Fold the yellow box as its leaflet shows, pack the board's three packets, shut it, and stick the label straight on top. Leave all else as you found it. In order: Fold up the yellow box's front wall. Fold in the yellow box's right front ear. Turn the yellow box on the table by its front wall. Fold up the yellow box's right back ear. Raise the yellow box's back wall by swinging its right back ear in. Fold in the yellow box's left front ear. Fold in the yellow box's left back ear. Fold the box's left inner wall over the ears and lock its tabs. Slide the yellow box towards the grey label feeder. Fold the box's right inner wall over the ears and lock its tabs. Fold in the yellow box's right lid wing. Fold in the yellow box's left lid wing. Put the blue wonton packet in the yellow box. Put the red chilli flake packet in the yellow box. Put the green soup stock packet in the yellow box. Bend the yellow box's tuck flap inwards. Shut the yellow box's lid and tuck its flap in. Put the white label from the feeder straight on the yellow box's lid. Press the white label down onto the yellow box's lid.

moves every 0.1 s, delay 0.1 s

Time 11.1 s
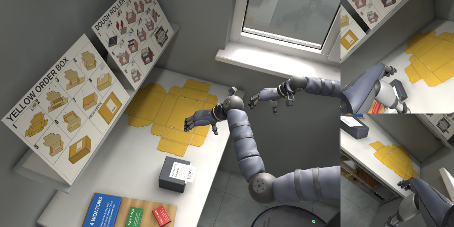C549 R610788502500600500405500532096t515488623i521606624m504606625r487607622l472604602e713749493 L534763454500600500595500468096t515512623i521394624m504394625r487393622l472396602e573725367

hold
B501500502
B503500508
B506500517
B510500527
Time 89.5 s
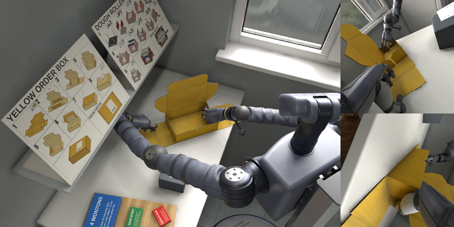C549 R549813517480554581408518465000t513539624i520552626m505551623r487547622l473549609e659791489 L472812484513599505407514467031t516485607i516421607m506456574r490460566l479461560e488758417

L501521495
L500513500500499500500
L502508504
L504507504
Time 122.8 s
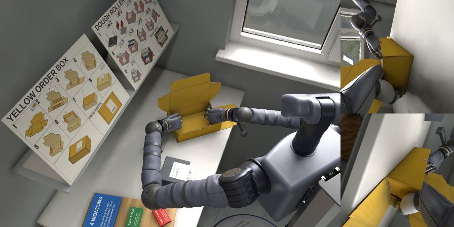C549 R553813517483553583407519469000t513539624i520552626m505550623r487546622l473549609e660792488 L503812501486568572402500481016t515468624i521438625m504438625r488437622l473435609e485778387

L496531503
hold
hold
Lt500494500i500505500m500504500r500506499l500505500
hold
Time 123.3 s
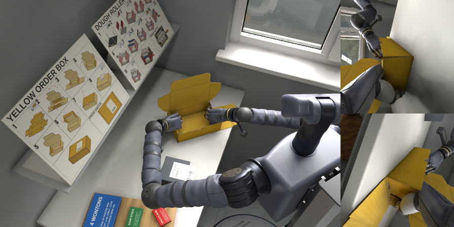C549 R553813517483553583407519469000t513539624i520552626m505550623r487546622l473549609e660792488 L503813501486570570402500480016t515468624i521438625m504438625r488437622l473435609e485778388

Lt500499500i500505500m500504501r500506500l500505500
Li500505500m500504500r500505500l500505500
Li500505500m500505500r500505500l500505500
Li500500499m500505500r500505500l500505500
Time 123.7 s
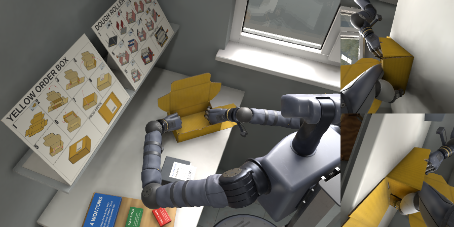C549 R553813517483553583407519469000t513539624i520552626m505550623r487546622l473549609e660792488 L503813501486570570402500480009t515467625i521443626m504443625r488445622l472442609e485777388

Li500499499m500505500l500504500
Lt500492498i500506498m500501499r500504500l500505500
Lt502479493i499513496m500504497r500503499
Lt503468486i498519493m501507495r501505498
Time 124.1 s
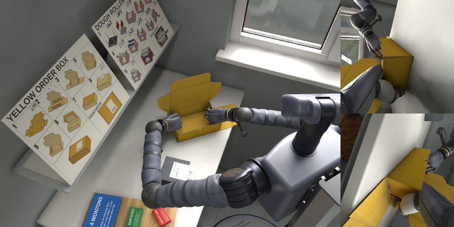C549 R553813517483553583407519469000t513539624i520552626m505550623r487546622l473549609e660792488 L503813501486570570402500481008t515467625i521444625m504446626r487448622l472447609e485778388

Lt504466484i498519492m501508496r501506497
Li500519492r501505498l501502499
hold
hold
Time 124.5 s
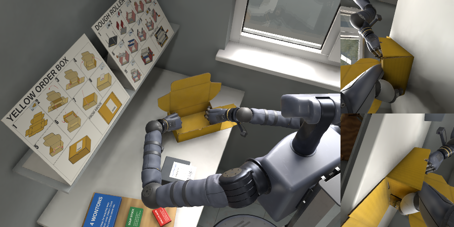C549 R553813517483553583407519469000t513539624i520552626m505550623r487546622l473549609e660792488 L503813501486570570402500480003t515465624i520446626m505447625r487449622l472449609e485777388

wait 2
Lt502482494i501510496m500504498r500503499l500501500
Lt500501500i501500500m500501500r500500501l500499500
Lt500501500i500499500m500498500r500498500
Lt500502500i499497500m500497500r500497500l500498500
Lt500503500i499497500m500496500r500497499l500496500
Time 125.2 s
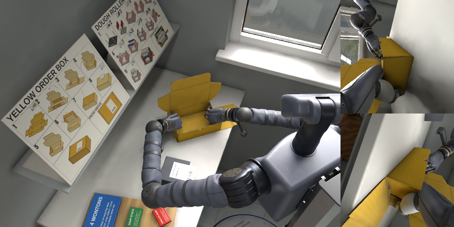C549 R553813517483553583407519469000t513539624i520552626m505550623r487546622l473549609e660792488 L503813501486570570402499481006t515467625i519445626m504446625r487448623l472448609e485777388

Lt500504500i500492500m500494500r500490500l500492500
Li501494499m500494500r501493499l500489500
Lt500500499i502496499r500493500l500492500
Lt500498500i502499500l500495500
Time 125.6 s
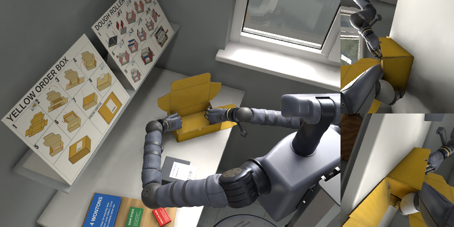C549 R553813517483553583407519469000t513539624i520552626m505550623r487546622l473549609e660792488 L503813501485570570402500480017t515471625i519438625m504440625r487440622l472440609e485778388

Ll500498500
L495531502
L495532502t500499500
L495534502
L495535502
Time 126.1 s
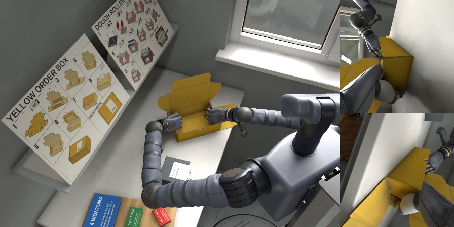C549 R553813517483553583407519469000t513539624i520552626m505550623r487546622l473549609e660792488 L503813501485569571402499480017t515469625i521437625m504438625r487437622l472435609e485778388

L495536502
hold
hold
hold
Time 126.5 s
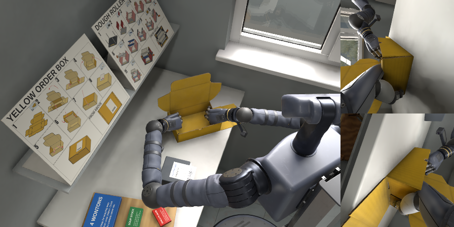C549 R553813517483553583407519469000t513539624i520552626m505550623r487546622l473549609e660792488 L503813501485569571402498481017t515469624i521437625m504438625r487437622l472435609e485777388

L496527501
L496518501
L496509502
L496500503
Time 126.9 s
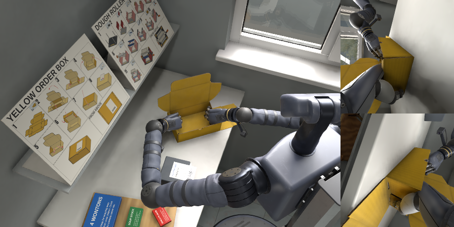C549 R553813517483553583407519469000t513539624i520552626m505550623r487546621l473549609e660792488 L503813501485570570402499480017t515469624i521437625m504438625r487437622l472435609e485777388

L497497503505502506500
L499496503502502511500t500495500i500505500m500503500r500505500l500505500
L501498503498502514500m500504500r500506500
L502500504496501514500t500495500i500506500m500504500r500506500l500505500e494488507
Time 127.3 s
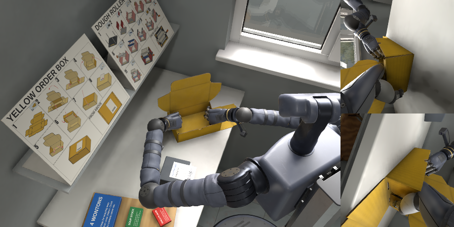C549 R553813517483553583407519468000t513539624i520552626m505550623r487546621l473549609e661792488 L502810501478567571402487482013t515467625i521439626m504439625r487439622l472438609e484776387

L501502504498500509500t500495500i500501499m500504500r500506499l500506500
Lt500500499m500504500r500506499
Lt500500499m500504500r500505500l500505500
Lt500498499i500502499m500499500r500501500l500501500
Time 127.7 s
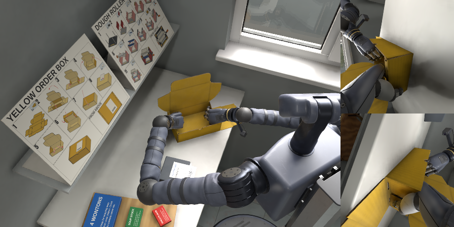C549 R553813517482553583407519468000t513539624i520552626m505550623r487546621l473549609e661792488 L502809501471566570404476483009t516465625i521439626m504444625r487447621l472444609e482773389

Lt500492498i500504499m500500499
Lt500488497i500506499m500501499
L499506503t500487496i500507498m500503499
L499509503t500493498i500505499m500502500
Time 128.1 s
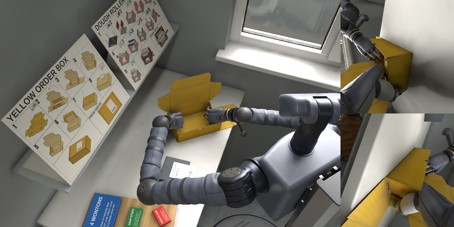C549 R553813517482553583407519468000t513539624i520552626m505550623r487546621l473549609e661792488 L502810501471565570404476483006t516462624i521440626m504444625r487447621l472445609e482773389

L500509503t500498500i500501500m500500499
L500509503t501502500i500498500m500498500r500499500l500499500
Lt501503500i500497500m500497500r500498500l500498500
L499506504t501503500i500496500m500496501r500496500l500496500
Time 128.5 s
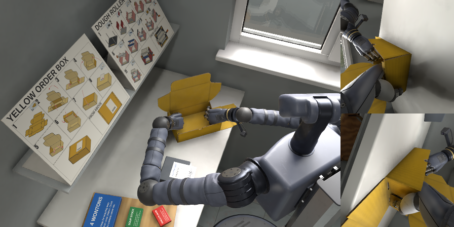C549 R553813517482553583407519468000t513539624i520552626m505550623r487546621l473549609e661792488 L502811501471565570404476483009t515465625i521439626m504443625r487447621l472444609e483773389

L499506504m500497500r500497500l500497500
L499509503t500502500i500499500m500497500r500494500l500494500
L499513503i500502500r500494500l500493500
L498517503r500495500
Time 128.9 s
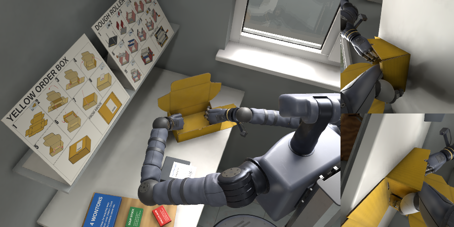C549 R553813517482553583407519468000t513539624i520552626m505550623r487546621l473549609e661792488 L502812501471566570404476483015t516467624i521436626m504439625r487442621l472440609e483774389

L497520502t500501500
L496523502
L495522502
Lt500499499
